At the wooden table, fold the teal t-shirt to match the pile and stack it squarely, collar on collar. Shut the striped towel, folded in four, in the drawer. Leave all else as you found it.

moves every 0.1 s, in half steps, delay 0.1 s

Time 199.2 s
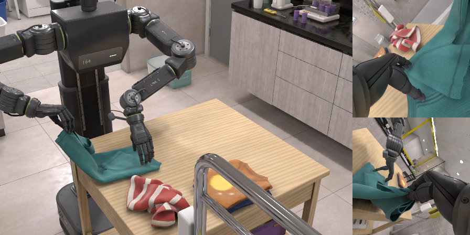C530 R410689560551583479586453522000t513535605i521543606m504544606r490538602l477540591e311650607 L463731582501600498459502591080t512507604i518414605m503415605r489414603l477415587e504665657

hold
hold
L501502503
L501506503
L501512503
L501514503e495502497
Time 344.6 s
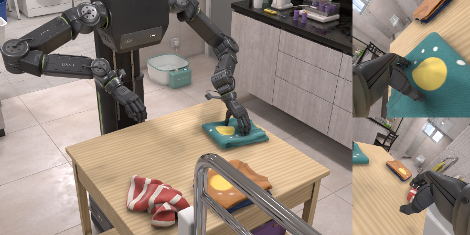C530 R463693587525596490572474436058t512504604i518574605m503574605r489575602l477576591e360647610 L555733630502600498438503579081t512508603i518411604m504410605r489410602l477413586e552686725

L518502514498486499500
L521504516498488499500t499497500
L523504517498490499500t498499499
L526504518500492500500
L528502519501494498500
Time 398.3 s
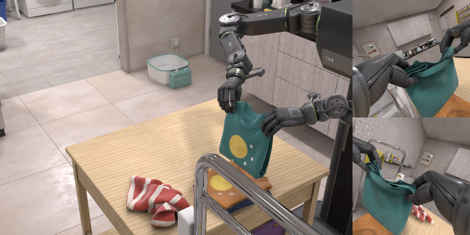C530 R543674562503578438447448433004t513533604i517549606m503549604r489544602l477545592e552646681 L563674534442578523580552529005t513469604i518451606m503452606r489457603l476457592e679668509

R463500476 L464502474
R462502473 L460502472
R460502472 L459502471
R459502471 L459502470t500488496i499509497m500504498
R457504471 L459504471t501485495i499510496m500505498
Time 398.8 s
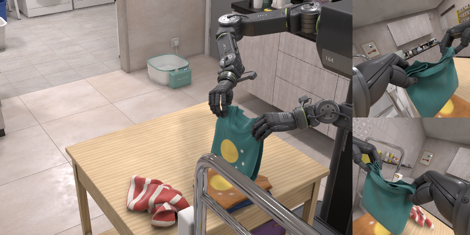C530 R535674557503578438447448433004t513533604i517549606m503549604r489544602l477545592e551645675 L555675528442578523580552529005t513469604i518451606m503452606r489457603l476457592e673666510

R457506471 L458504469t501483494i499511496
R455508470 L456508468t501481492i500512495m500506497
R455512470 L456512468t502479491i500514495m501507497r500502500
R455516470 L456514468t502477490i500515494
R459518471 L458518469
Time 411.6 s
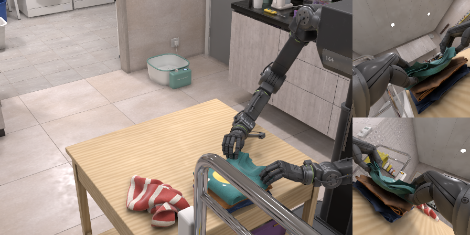C530 R547722566478555420471418451004t515533604i520549606m503549605r489544602l477545592e597701675 L567722537417555505556582511004t514469605i518451606m503453606r489458603l477458592e688700543

R501502507 L501502507
R501504507 L502502510
R502504510 L502502510
L501502507
R501502507 L501502507
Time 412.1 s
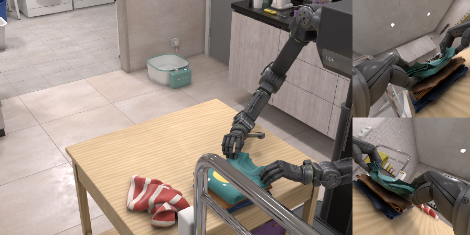C530 R547723567478555420471418451004t515533604i520549606m503549605r489544602l477545592e598701676 L567723538417555505556582512004t514469605i518451606m503453606r489458603l477458592e688700544

Rt500516494i497489496m501496499r500501500l500502500 Lt499491497i499507497m501503498r500499500l499498500
Rt499505498i498495498m501498500r500504500l500505500 Lt499497499i500502498m501500499r500495500l499494500
Rt498497500i499500499m500500501r501505500 Lt499501500i500499499m500498500r500492500l499491500
R502498501t498496500r501505500l500505500 Lt499502500m500498500r500493499l500494500
Ll500495500
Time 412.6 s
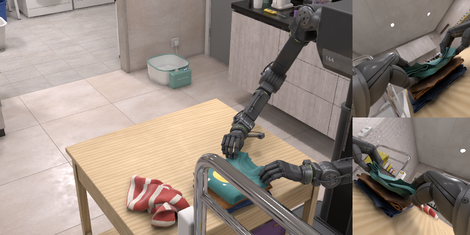C530 R547723567478555420471418451008t514530604i518550605m503550606r490548602l477549592e598701676 L567723539417555505556582511008t514470605i518450606m503451606r489452603l476451592e688701544

Rt499496500i499502500m500502499r500504500l500504500 Lt499502499i500499499m500498499r500497500l501496500
R502496501m500503499l500503500 L500496500t499503499i500498499m500497499r500497500l500496500
R500496500t499495500i499503500m500503499r500503500l500503500 Lt499503500i500498500m500498500
R499494497t499494501i500503500m500503500r500503500l500504500 L498494499t499504500i500496500m500497500r500497500l500496500
R499494497t499493501i501503500m500503500r500503500 L497492501t500504500i500496500m500496500r500496500l500496500
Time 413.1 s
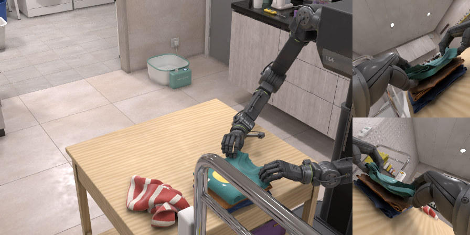C530 R547723567478555420471418451014t513526604i517553605m503553605r490553603l477554592e598701676 L567723539417556505556582511014t512474604i518448605m503448605r489447602l477446592e688700544

R499492497t499492500i501504500m500504500r500504500l500504500 L496492500t500504500i500496500m500495500r500496500l500496500
R499492497t499493500 L496492500r500497500l500497500
R499492497t500491500i500504500m500504500r500504500l500504500 L497492501t500504500i500496500m500496500r500496500l500496500
R499494497t500492500 L497492501
R499494497t500491500i500504500m500504500r500504500l500505500 Lt500504500i500496500m500496500r500496500l500496500
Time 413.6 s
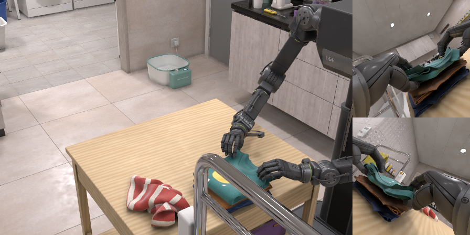C530 R546722566478555420471418451027t512519604i518558605m503558605r490559603l477560592e597701676 L566722539417555505556582511026t512480604i518442605m503441605r489441602l477440592e687700544

R500494500t500492500l500503500 L500494500
R502496505 L505496498
R503498511t500495501 L511496497
R504500518 L517498498
R504500522t500497501m500501500r500501500l500501500 L520498497i500499500r500499500l500499500
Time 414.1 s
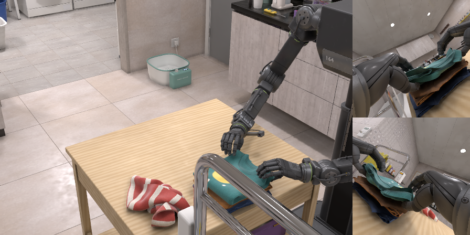C530 R546721567478556420471418451035t513514604i518562605m503561605r490562603l477563592e597701676 L567721538417556505556582511032t512483604i518439605m503438605r489438602l477437592e688700544

R504500527 L525500495499500502500
R507500531i500501500 L530500495t500501500m500499500
R510500532t500498500 L534500495
R511500535499500502500t499497500i500502500m500501500r500501500l500501500 L536498496t501502500i500499500m500499500r500499500l500499500
R512498538 L539498495m500499500
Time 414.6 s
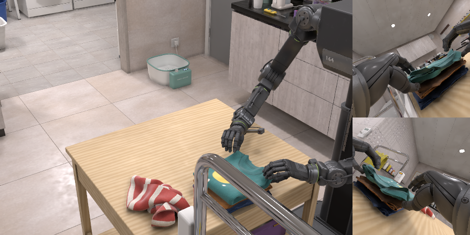C530 R547721572478556420471418451037t513513605i518562605m503562605r490563603l477564592e598700681 L572721537417555505555583511033t512483604i518438605m503437605r489437602l477436592e692700543

R513496541t500501500i500502500m500502500r500502500l500502500 L543496495t500502500i500498500m500498500r500498500l500498500
R516492542 L547492497
R518488543t500501500i500502500m500502500r500502500l500503500 L547490500t500502500i500497500m500498500r500497500l500497500
R521486542 L546486502
R522484539t500498500i500502500m500502500r500502500l500502500 L543484504t500503500i500498500m500498500r500498500l500498500
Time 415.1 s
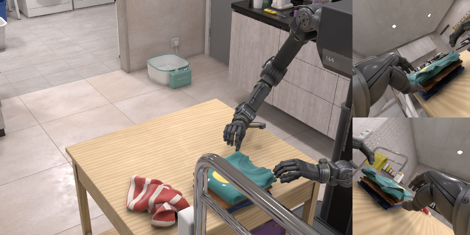C530 R550720580478555420472417451039t513513605i518565605m503565605r490565603l476567592e601699688 L580720536417555505555583511039t513486604i518435605m503435605r489435602l477433592e700698543

R523482533501500498500 L539480507501500498500
R524480528t500498500i500502500m500502500r500503500l500502500 L536480510t500503500i500498500m500498500r500498500l500498500
R525478526505500496500 L535478511503500495500
R524474524505500494500t500498500i500502500m500502500r500502500l501502500 L532476512504500493500t500502500i500498500m500498500r500498500l500498500
R522472523507498490500 L529474513506500489500
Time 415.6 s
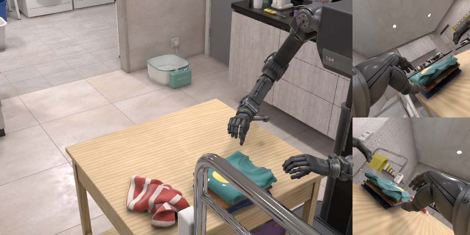C530 R554716587479557421470419450043t512511605i518567605m503567605r490568603l476570592e604697696 L588716538418557505557581512044t512489604i518432605m503433605r489432602l477430592e708696543

R521472520508498489500t500498500i500502500m500502500r500502500l500502500 L527472512508500489500t500502500i500498500m500498500r500498500l500498500
R520472517508500489500 L524472510508502489500
R519472515509500487500t500498500i500502500m500502500r500502500 L522472509509502487500t500502500i500498500m500498500r500498500l500498500
R518472514509500487500l500501500 L519472510509500487500
R518474514509500487500t500498500m500502500 L518472509509500487500m500498500r500498500
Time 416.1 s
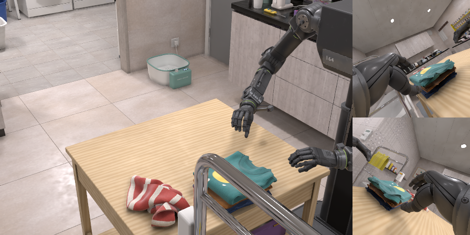C530 R558712590483562424465424446048t512509605i518570605m503570605r490570603l477572592e601692704 L592712540422562508563576515049t512491604i518430605m503430605r489430602l476427592e714693543

R514476512508500489500 L516474508510500489500i500499500
R513476509507500488500i499501500r500501500l500501500 L513476509508500489500t500501500
R510480507506500489500 L511480508507500490500
R511482506505500491500i500501500 L511482506506500492500
L507488504505500496500
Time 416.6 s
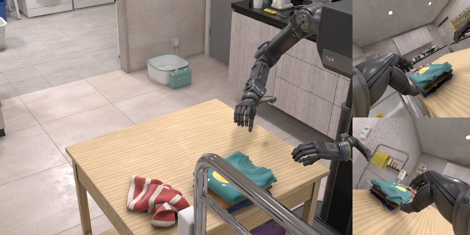C530 R561707592489568428458431441051t512507605i517571605m503571605r490572603l476574592e597687708 L596707541428568512569569521052t512493604i518429605m503429605r489428602l476427592e717691542

R505492503502500496500
hold
hold
hold
hold
B497495500
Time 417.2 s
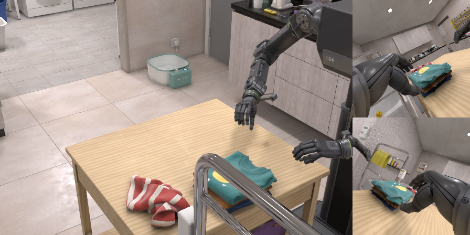C530 R561706593490569429456433440052t512507605i518571605m503571605r490572603l476574592e596685709 L596706542429569514570568522052t512493604i518429605m503429605r489428602l476427592e718691541

B491486499
B484476499
B478468499
B473460498
B469454497
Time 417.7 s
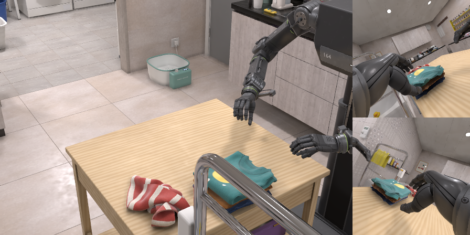C530 R561706601490570429456433440052t512507605i518571605m503571605r490572603l476574592e596685721 L596706550429569514570568522052t512493604i518429605m503429605r489428602l476427592e718691553

B466450498
B464448498
B464447497
B465448497
B468452498
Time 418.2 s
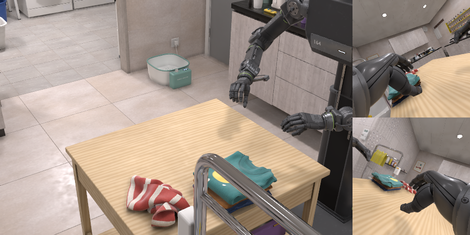C530 R561706639489569429456433441052t512507605i518571605m503571605r490572603l476574592e597685755 L595706587429569514571568521052t512493604i518429605m503429605r489428602l476427592e717691586

B471457498
B475463498
B481471499
B487480499
B493490499
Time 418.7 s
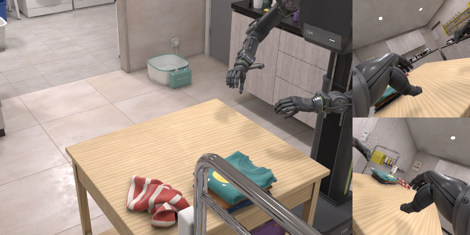C530 R561706667489569428455432442052t512507605i518571605m503571605r490572603l476574592e597685782 L595705615429569515571568520052t512493604i518429605m503429605r489428602l476427592e716691612

B498496501
B500496504
B501492507
B501488510
B500483514
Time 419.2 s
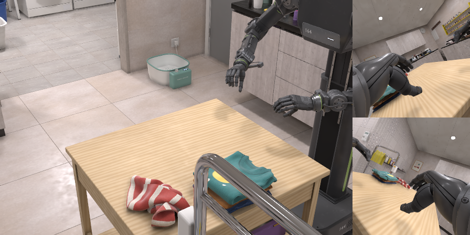C530 R561706669489569429456433441052t512507605i518571605m503571605r490572603l476574592e596685786 L595706618429569515571568521052t512493604i518429605m503429605r489428602l476427592e716691617

B500479518
B501475521
B501471524
B501467527
B501464530
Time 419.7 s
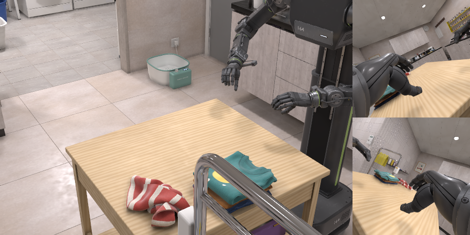C530 R556706672495569428460433438052t512507605i518571605m503571605r490572603l476574592e583685790 L594706623428569509569568526052t512493604i518429605m503429605r489428602l476427592e715691631

B502460533
B502456536
B502453539
B502450542
B503447544
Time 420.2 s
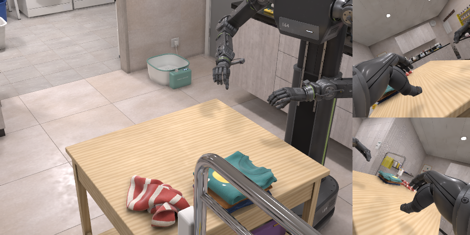C530 R547706675504569428469433433052t512507605i518571605m503571605r490572603l476574592e558685796 L591706632428569500565568535052t512493604i518429605m503429605r489428602l476427592e710691655

B503444546
B503442548
B504439551
B504437553
B504435554
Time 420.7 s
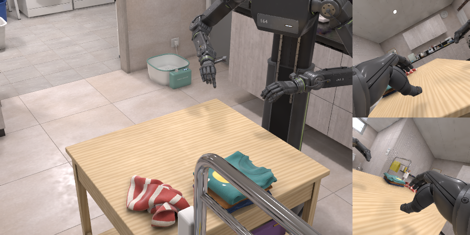C530 R535706678517569430481432429052t512507605i518571605m503571605r490572603l476574592e524685799 L586706643429569487557568546052t512493604i518429605m503429605r489428602l476427592e699691688

B504434555
B504432556
B504431557
B505430558
B505429559
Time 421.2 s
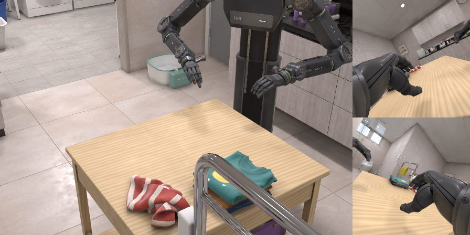C530 R520706678532569435497432426052t512507605i518571605m503571605r490572603l476574592e483685794 L577706655434569472546568557052t512493604i518429605m503429605r489428602l476427592e678691723

B504429560
B504429560
B505428559
B505428559
B505429559
